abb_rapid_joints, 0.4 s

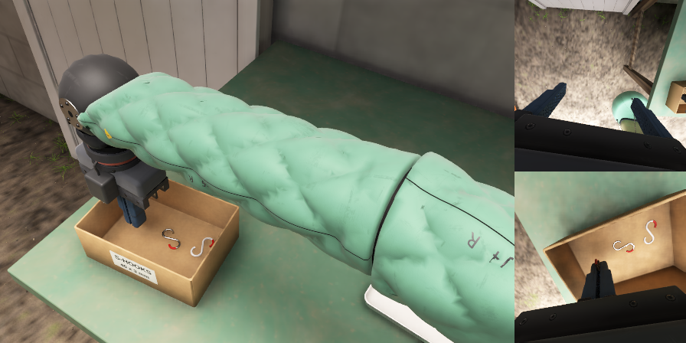R joints 105 8 -98 104 -77 81 -95, 606 214 44, 0 0 -100, 15 -99 0, 2. L joints 150 73 -130 99 108 -106 22, 649 606 273, 0 0 -100, 0 -100 0, 110. Torso joints 444. Camera 419 -161 545, 53 44 -72, 66 -75 3
T_ROB_R: MoveAbsJ [105.4,8.4,-98.4,104.3,-76.9,80.6,-94.7], vmax, fine, tool0;
T_ROB_R: g_MoveTo 2.5;
T_ROB_L: MoveAbsJ [149.8,72.9,-129.6,98.8,107.8,-105.5,22.5], vmax, fine, tool0;
T_ROB_L: g_MoveTo 110.0;
Set_torso [443.6];

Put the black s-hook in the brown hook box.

T_ROB_R: MoveAbsJ [104.5,8.3,-100.1,104.6,-78.4,78.9,-94.3], vmax, fine, tool0;
T_ROB_R: g_MoveTo 0.0;
